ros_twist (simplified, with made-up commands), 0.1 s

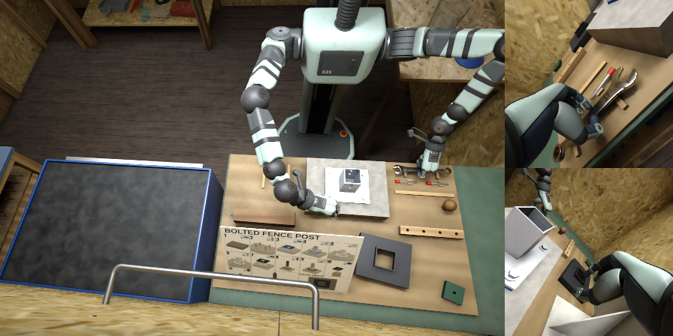R 637 -13 191, 6 33 -94, 15 93 34, 15, tips 13 20 105, 13 59 106, 6 37 62, -8 34 56. L 410 350 34, 1 0 -100, -100 2 -1, 7, tips 15 -24 91, 15 -50 92, 5 -37 56, -8 -34 51. Base. Camera 889 -161 1136, -38 -12 -92, -10 99 -9

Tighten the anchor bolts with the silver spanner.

right_twist: {linear: {x: 0.000, y: 0.000, z: 0.000}, angular: {x: 0.00, y: 0.00, z: 0.00}}
right_gripper: {position: 0.015}
right_thumb: {thumb_x: 0.000, thumb_y: 0.000, thumb_z: 0.000}
right_index: {index_x: 0.000, index_y: 0.000, index_z: 0.000}
right_middle: {middle_x: 0.000, middle_y: 0.000, middle_z: 0.000}
right_ring: {ring_x: 0.000, ring_y: 0.000, ring_z: 0.000}
left_twist: {linear: {x: 0.000, y: 0.000, z: 0.000}, angular: {x: 0.00, y: 0.00, z: 0.00}}
left_gripper: {position: 0.000}
left_thumb: {thumb_x: 0.000, thumb_y: 0.000, thumb_z: 0.000}
left_index: {index_x: 0.000, index_y: 0.000, index_z: 0.000}
left_middle: {middle_x: 0.000, middle_y: 0.000, middle_z: -0.012}
left_ring: {ring_x: 0.000, ring_y: -0.010, ring_z: -0.011}
cmd_vel: {linear: {x: 0.000, y: 0.000}, angular: {z: 0.00}}
